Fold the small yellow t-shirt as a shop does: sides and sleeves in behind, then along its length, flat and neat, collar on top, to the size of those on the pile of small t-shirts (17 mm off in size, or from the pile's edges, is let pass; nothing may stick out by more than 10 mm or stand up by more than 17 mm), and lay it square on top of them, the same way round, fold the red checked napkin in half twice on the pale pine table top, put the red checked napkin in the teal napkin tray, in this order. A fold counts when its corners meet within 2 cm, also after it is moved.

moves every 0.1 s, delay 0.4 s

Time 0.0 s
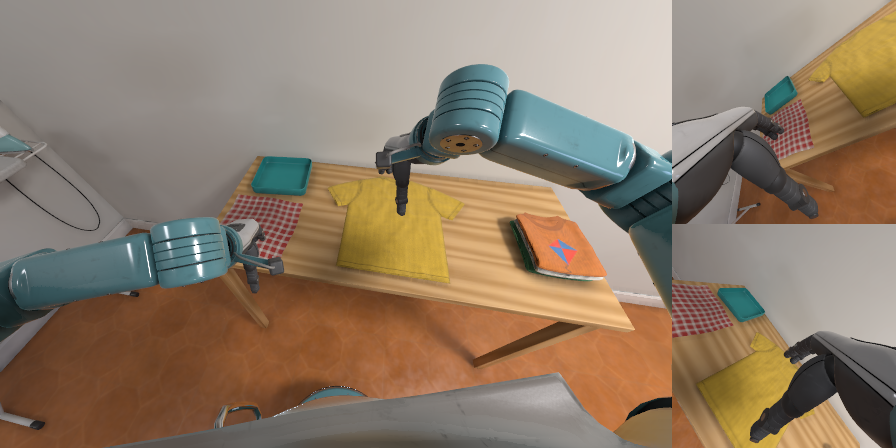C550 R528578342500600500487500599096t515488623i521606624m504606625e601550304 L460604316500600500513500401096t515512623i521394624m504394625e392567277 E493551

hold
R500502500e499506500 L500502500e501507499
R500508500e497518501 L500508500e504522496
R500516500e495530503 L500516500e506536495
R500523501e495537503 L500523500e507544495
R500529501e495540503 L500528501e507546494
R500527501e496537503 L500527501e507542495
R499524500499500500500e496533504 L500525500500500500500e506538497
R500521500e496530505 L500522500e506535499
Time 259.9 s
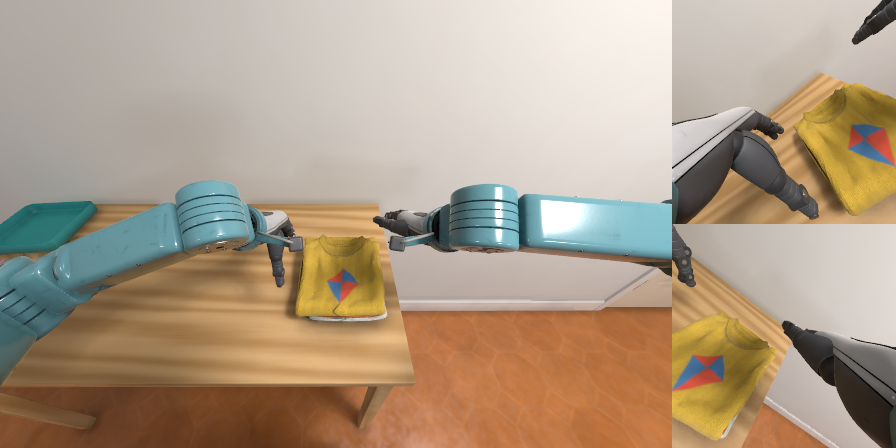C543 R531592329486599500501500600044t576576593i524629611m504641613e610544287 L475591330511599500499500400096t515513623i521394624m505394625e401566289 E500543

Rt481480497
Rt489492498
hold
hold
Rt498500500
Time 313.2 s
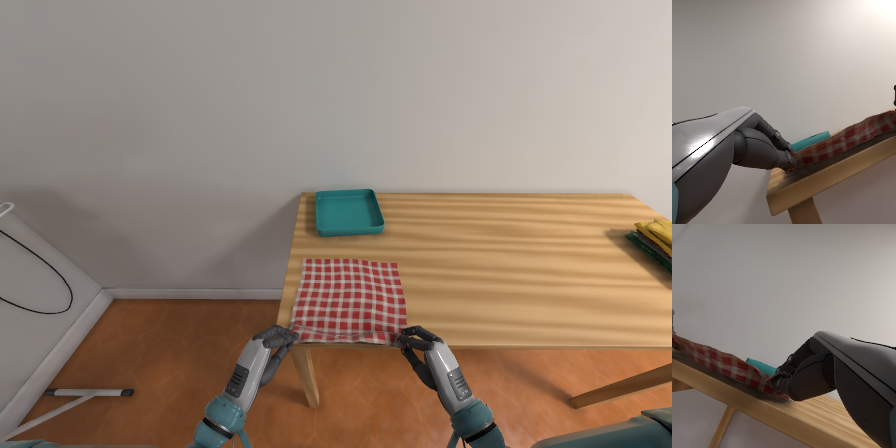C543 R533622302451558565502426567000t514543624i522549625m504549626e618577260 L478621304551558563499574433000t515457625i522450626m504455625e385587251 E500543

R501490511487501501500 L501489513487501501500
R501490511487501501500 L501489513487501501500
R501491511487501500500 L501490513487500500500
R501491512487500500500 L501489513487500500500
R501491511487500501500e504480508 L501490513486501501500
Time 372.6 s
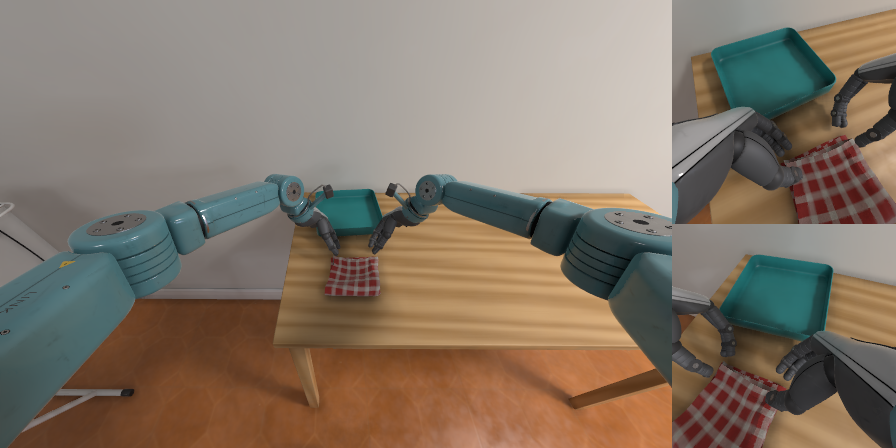C543 R527620362448575459502549587029t515525625i521569625m504568625e589553298 L499621361549575456498450413029t515475625i521432625m504431625e431558303 E500543

R509486487511498495500 L494485490511501504500
R510486483510498494500e521483488 L494485487511500505500e481483497
R510486482510498494500 L493485487510500506500
R510487482510498494500 L493485488510501506500
R509488484509498494500 L493487489509501506500
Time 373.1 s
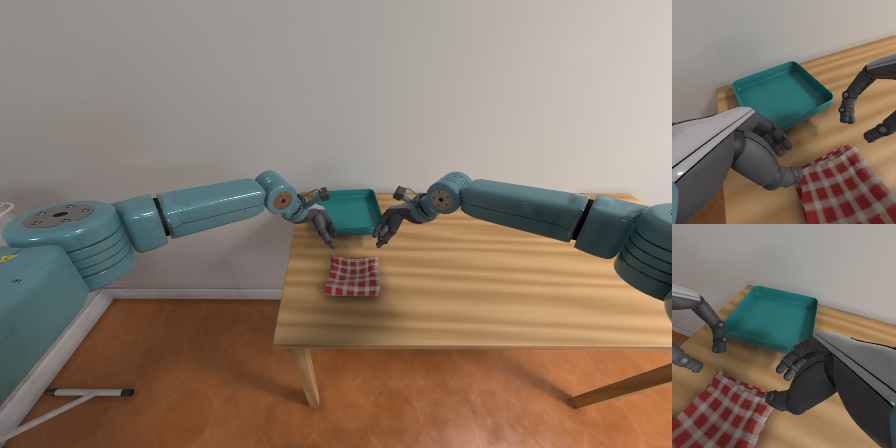C543 R530612361451585478503527596029t515525625i521569625m504568625e601547293 L497613361547585475498472404029t515475625i521432625m504431625e418551302 E500543

R506492490506498496500 L495492493506500504500
hold
L500500500
hold
hold
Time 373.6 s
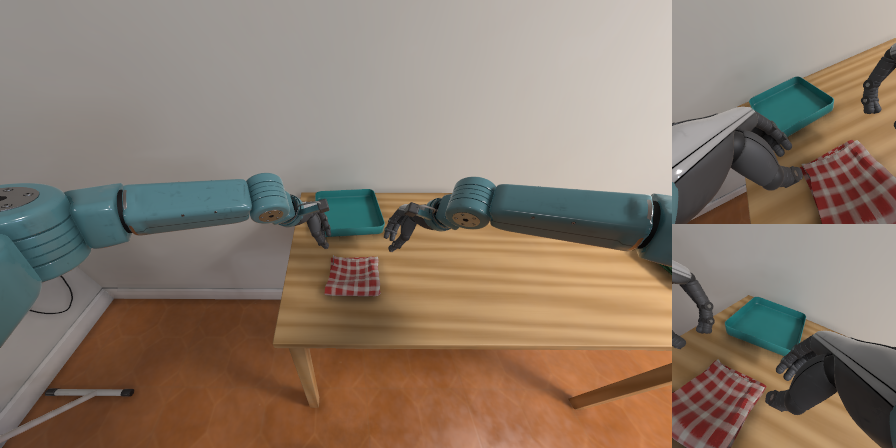C543 R535605352461592492501509600029t515525625i521569625m504568625e610542287 L493606355538592491499491400029t515475625i521432625m504431625e411545300 E500543

hold
R505500496500500499500t500498500i500502500m500502500 L503502498501507501500t500502500i500497501m500498500
R510501492500500498500t500492500i500508500m500508500 L506503497502514503500t500508500i500491500m500492500
R513501490501500498500t500487500i500513500m500513500 L508503496502517504500t500513500i500486500m500487500
R514501489501500498500t500487500i500513500m500513500 L508502496503517503500t500512500i500488500m500488500
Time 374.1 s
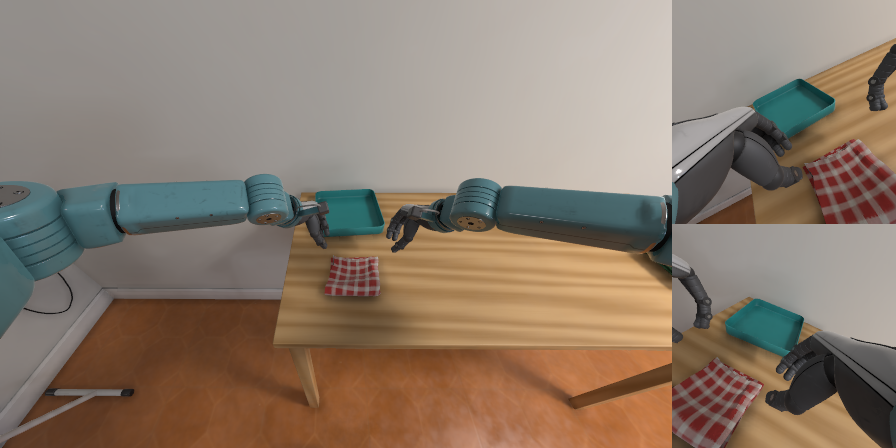C543 R536605352462592493501508600029t515525625i521569625m504568625e610542287 L493605355538592492499491400029t515475625i521432625m504431625e411545300 E500543

R514501489501500498500t500491500 L508502496503517503500e505495502
R513501490501500498500 L508502496503516504500
R513501490500500498500 L508502496503516504500
R513502489500500498500 L507503496502517503500
R513501489501500498500 L507502496502517503500
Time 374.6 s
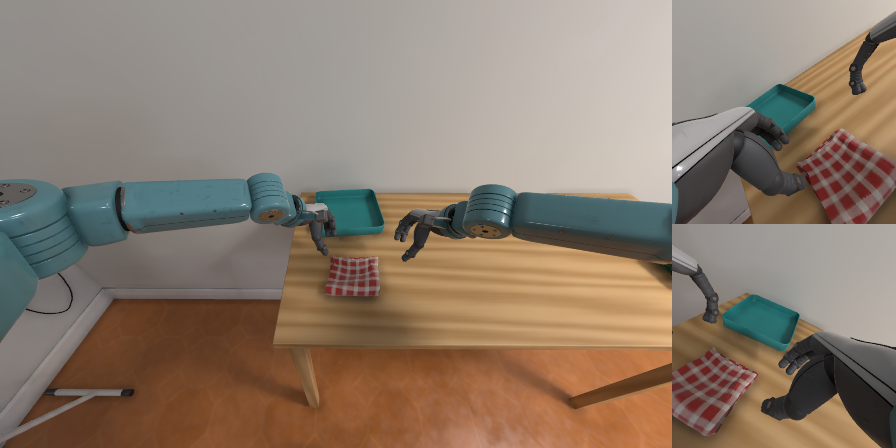C543 R542606347465594494501507600057t515511625i521583625m504583625e615542282 L496607353529595486472495404056t515488625i521417626m504418625e413545301 E500543

R513501489501500498500 L508502496503517503500
R513501490501500497500 L508502496503516504500
R513501490 L508503495503516504500
R513501490500500498500 L508503495503517503500
R513501490500500498500e509495488 L508503496503517503500
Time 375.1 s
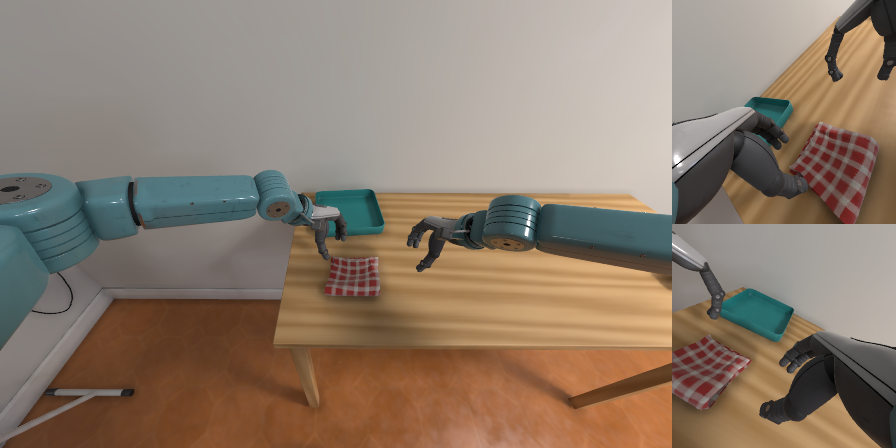C543 R549606342469595496501505600059t515510625i521584625m504584625e621542276 L500608351519597484445497417057t515489625i521417626m504417625e416544302 E500543

R511500490501500498500 L509504496503517502500
R510500490501500498500 L509506496503517501500e510506502
R510501490 L510507497504518500500
R510502489500500498500 L511507497505518500500
R510502490501500498500 L511508496505517500500
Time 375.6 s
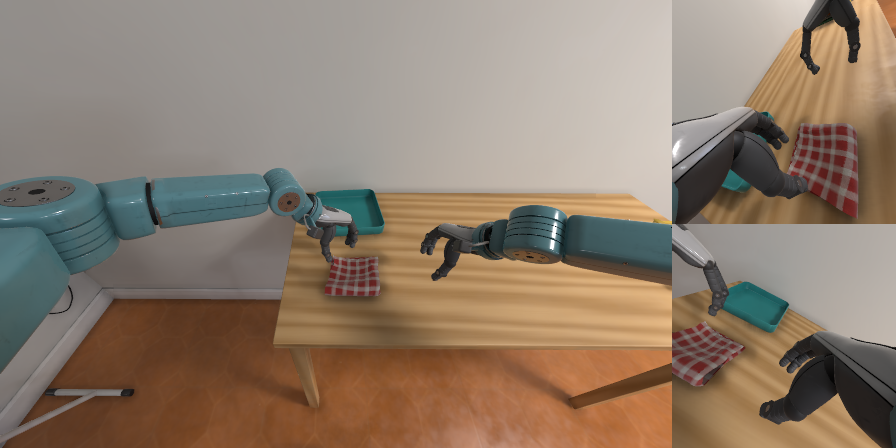C543 R556607336472596497501504600059t515510625i521584625m504584625e625541269 L504610348508599485423497437057t515489625i521417626m504417625e421546303 E500543

R509501490 L510507497505517501500
R510501490501500499500 L510508497504518501500
R509501490501500498500 L511507496504518500500
R509501490 L510508496504517500500
R509500490500500498500 L509508497505517500500
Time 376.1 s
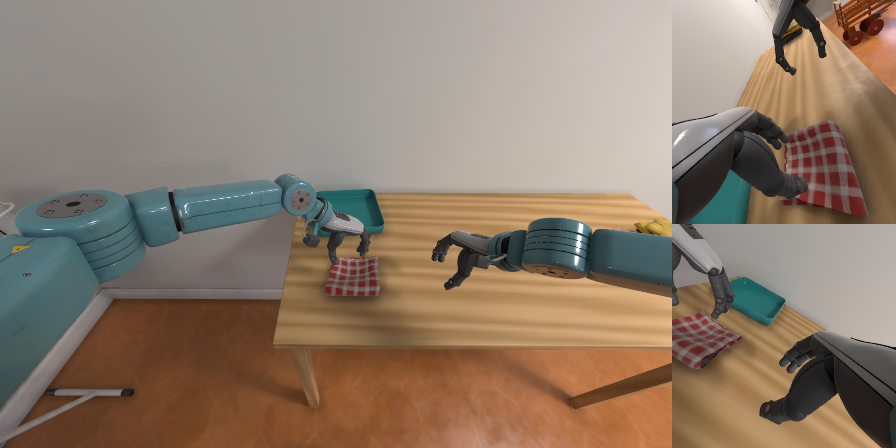C543 R562607331475597498501502600059t515510625i521584625m504584625e628541263 L510614347503600492406500467057t515489625i521417626m504417625e427552304 E500543

R510500490 L510507497505518500500
R509501491501500498500 L510507497504517500500
R506501494 L506504498502510500500
hold
L500500500
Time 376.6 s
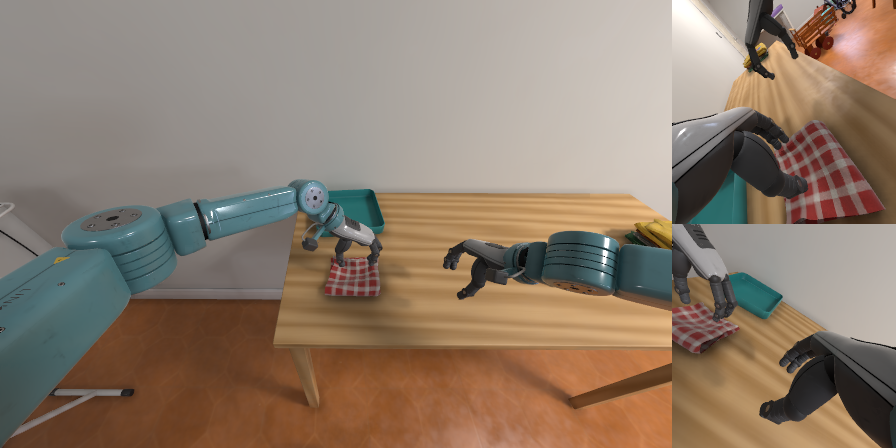C543 R566608326478598499502501600059t515510625i521584625m504584625e631541256 L514618345502600498400502496057t515489625i521417626m504417625e435558304 E500543

hold
hold
L500503500
L500507500501500500500
L500509500
L500509501
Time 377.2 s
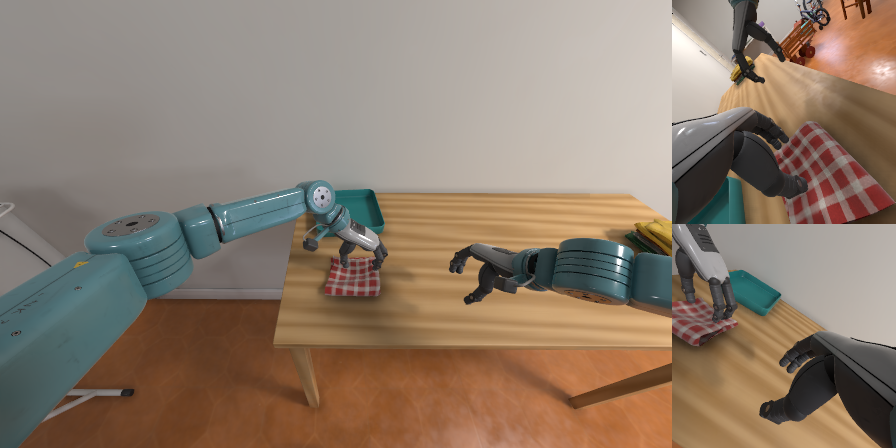C543 R568608324479598500502500600059t515510625i521584625m504584625e632542254 L516619345502600500400502505057t515489625i521417626m504417625e438559304 E500543

L499509501
L499509500e502501500
L500509500
L500508501
L500506500
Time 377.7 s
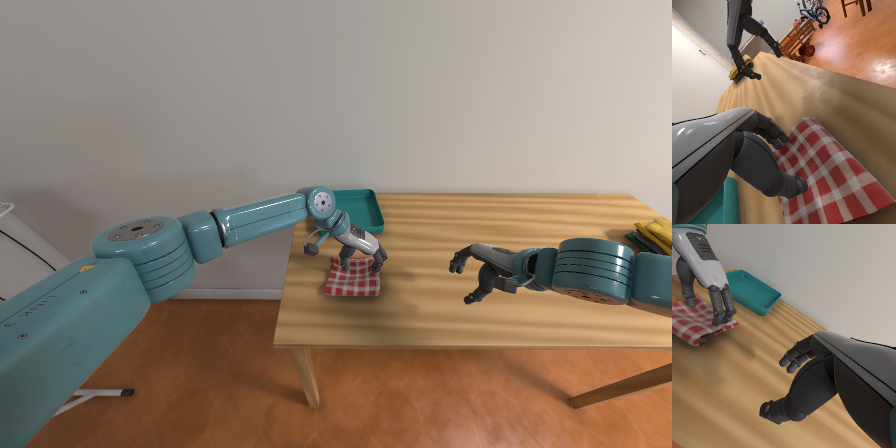C543 R568608324479598500502500600059t515510625i521584625m504584625e632542254 L516623345502600500400502505057t515489625i521417626m504417625e439561303 E500543

hold
hold
hold
L500501500
L500502500
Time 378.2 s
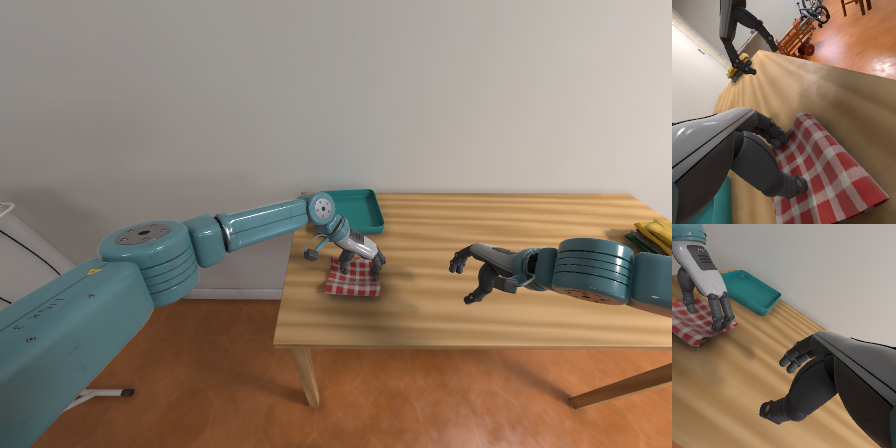C543 R568608324479598500502500600059t515510625i521584625m504584625e632542254 L516626345502600500400502505057t515489625i521417626m504417625e440562303 E500543

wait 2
L500501500
L500502500
hold
L500502500m501499500
hold
L500502499
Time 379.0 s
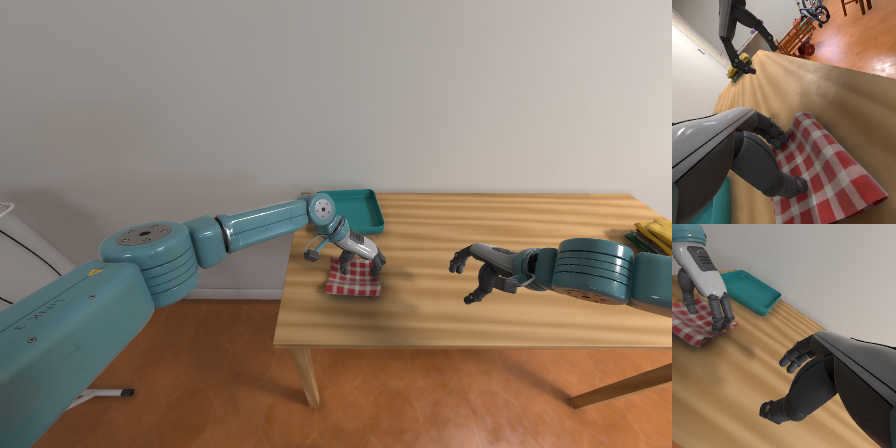C543 R568608324479598500502500600059t515510625i521584625m504584625e632542254 L516627345502600500400502504057t515489625i521417626m504417625e440562303 E500543

L499502496500495500500
L498502493500489500500
L497502490500486500500t501500500
L497502490500485500500i501499499m499500500
L498502490500485500500
L498502490499485500500t502501500
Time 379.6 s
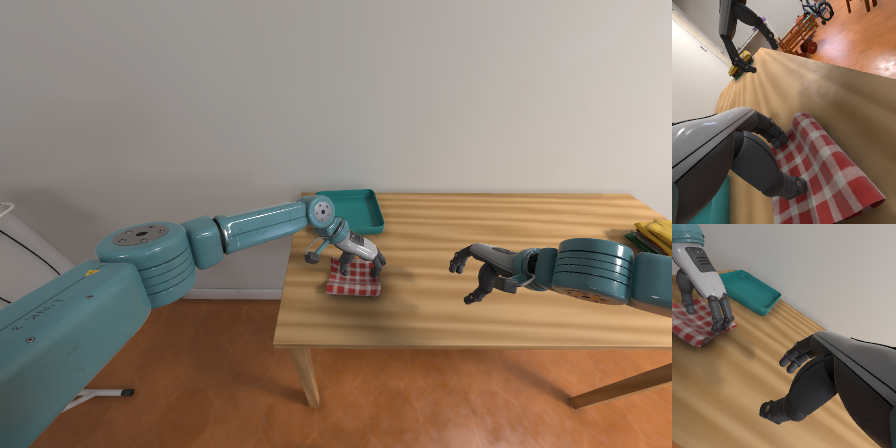C543 R568608324479598500502500600059t515510625i521584625m504584625e632542254 L516627344502600501400502497058t514489625i521417626m505416625e437562303 E500543

L497502489499485500500
L497502489500486500500
L497502490500487500500i500500501
L497502491499487500500
L498503491499487500500t502502500i500501501
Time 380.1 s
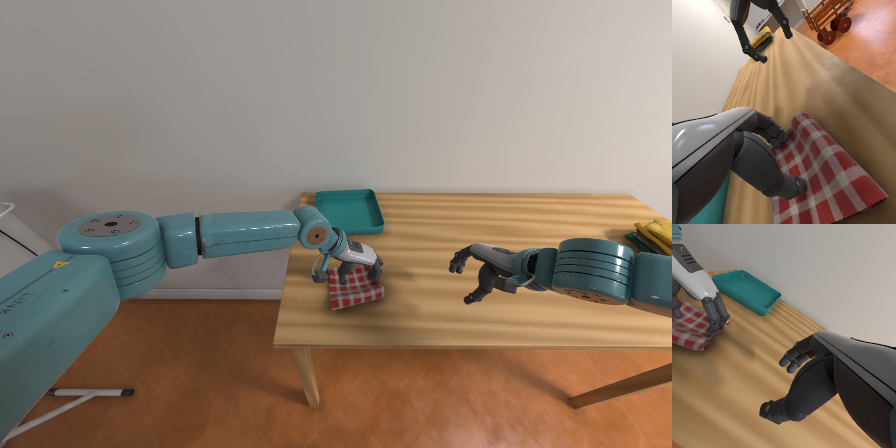C543 R568608324479598500502500600059t515510625i521584625m504584625e632542254 L514627339501600501404501471058t514489624i522416625m504416625e429557303 E500543

L497503490500488500500
L497503490500488500500m501501500
L497502491500488500500i499501500
L497503491500487500500
L497503491500487500500
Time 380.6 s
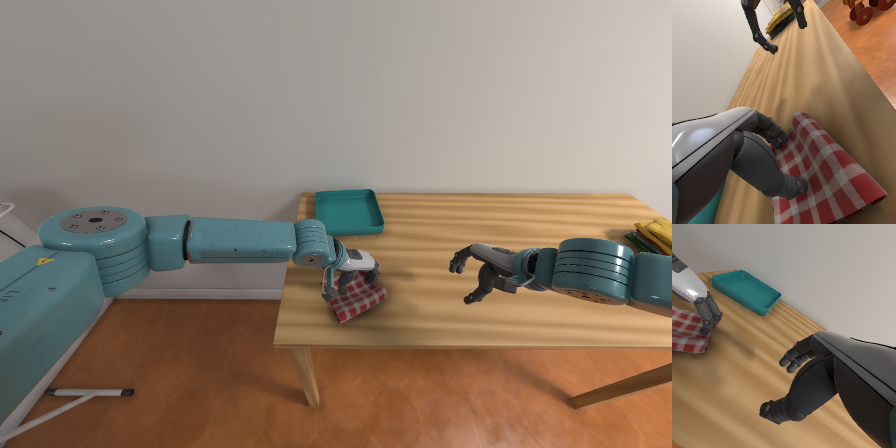C543 R568608324479598500502500600059t515510625i521584625m504584625e632542254 L513627335501600502413501450058t515489624i522416626m504416625e425557303 E500543

L497503491499488500500
L497503491499488500500m499500500
L497503490500486500500
L497503489500485500500
L497503488500485500500i501500499
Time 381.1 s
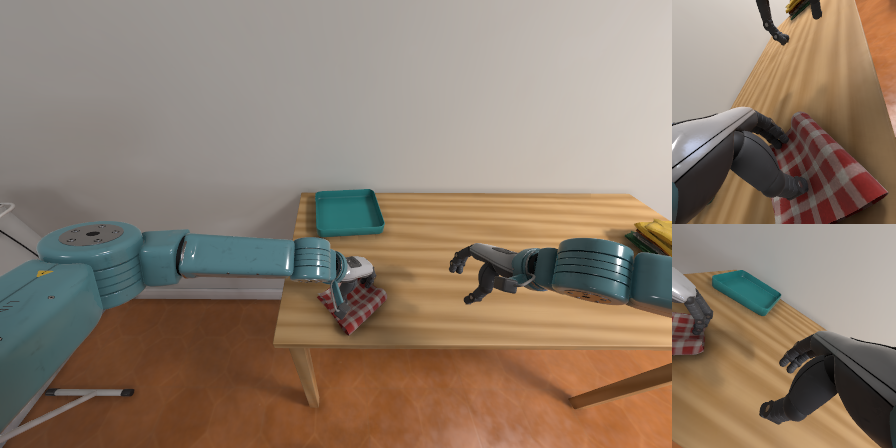C543 R568608324479598500502500600059t515510625i521584625m504584625e632542254 L512627330500600502426501433058t515490624i521417626m505417625e424562301 E500543

L497503489500485500500
L498503489500485500500
L497503489500484500500t501502500
L497503489500484500500m501499500
L497503489500485500500i500500501
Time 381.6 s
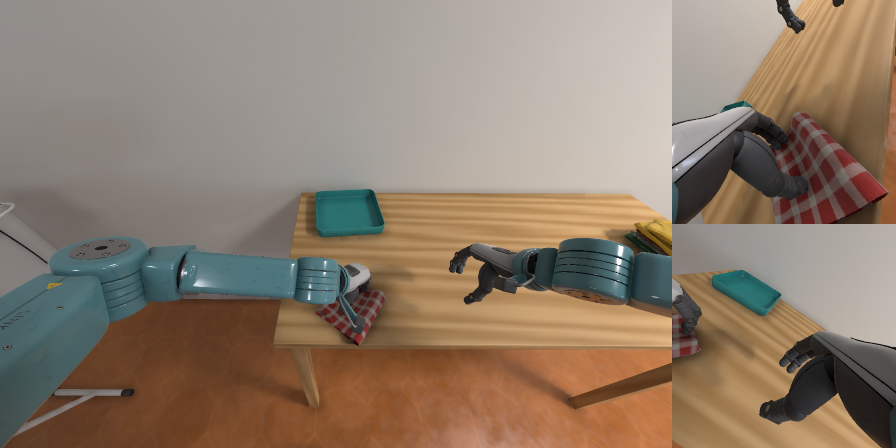C543 R568608324479598500502500600059t515510625i521584625m504584625e632542254 L511627325500600502446501416058t515489624i521417625m504417625e424567299 E500543

L497502489500485500500
L497503490500484500500t501503500
L498503490500484500500
L498502490500485500500
L497502490500485500500
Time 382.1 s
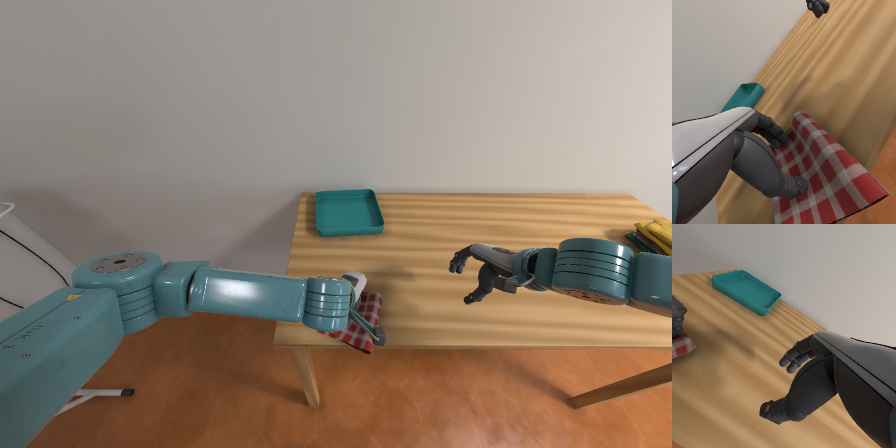C543 R568608324479598500502500600059t515510625i521584625m504584625e632542254 L509627320500600501473501404058t515489624i522416626m505416625e428573297 E500543

L497503491500485500500i499501500m499500500
L497503490500485501500
L497502491500485501500t500502500
L498502494500490500500
hold
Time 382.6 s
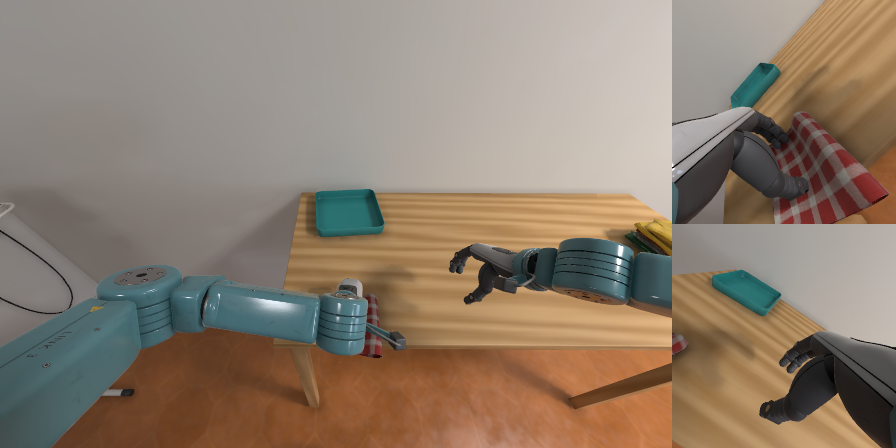C543 R568608324479598500502500600059t515510625i521584625m504584625e632542254 L508627315500600502500502400059t516490624i521417626m504416625e434578295 E500543

hold
hold
hold
L500497500t500505500i500496499m500497500
L500494499t500506500i500495499
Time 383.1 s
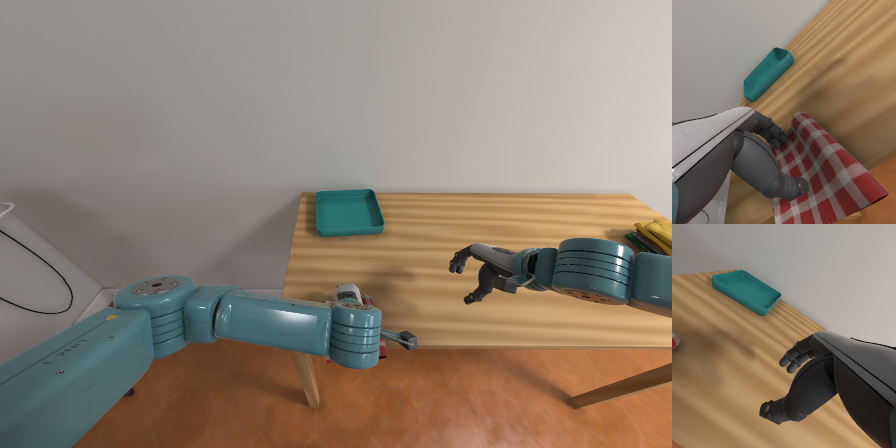C543 R568608324479598500502500600059t515510625i521584625m504584625e632542254 L507627313500600502511502401059t515490624i521417626m504416625e437581294 E500543

L501492499t500504500
L500492500t499500500i500499500
L500491500t500498500
L499490500501500500500
L496492501504502496500
L491494502507504492500
L488495501509505490500
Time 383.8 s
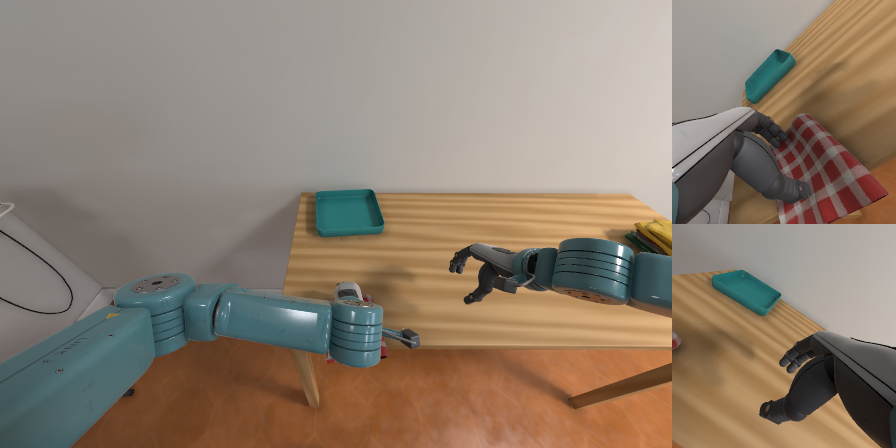C543 R568608324479598500502500600059t515510625i521584625m504584625e632541254 L507624313499600501511502401067t515495624i521413625m504414625e437579294 E500543

L488495501510505489500
L489495501510505489500
L489496500510505490500e470498493
L491499493511505491500
L493501487513505491500
